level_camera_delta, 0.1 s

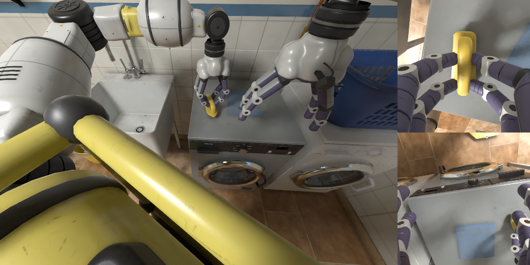R 275 324 341, 0 100 0, -98 0 20, 202, tips 29 -117 235, 29 116 235, -29 116 235, -29 -116 235. L 66 465 610, 0 100 0, 97 0 25, 19, tips 29 24 233, 29 -21 233, -29 -22 233, -29 22 233. Camera 1395, 0 78 63, 100 0 0

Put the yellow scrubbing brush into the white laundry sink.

R500500500 L500495500500500500485t500479491i500531485m500532486r500468485
